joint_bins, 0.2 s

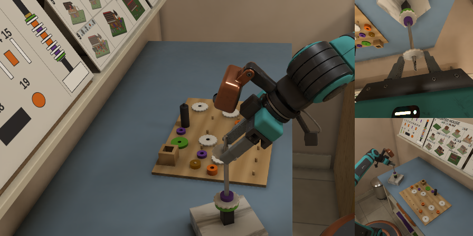R joints -44 -17 112 -33 55 53, 513 295 1057, 68 3 -73, -5 100 0, 53. Camera 423 1002 1564, 22 -83 -52, -97 -22 -7

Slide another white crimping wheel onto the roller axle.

121 123 146 83 111 169 116
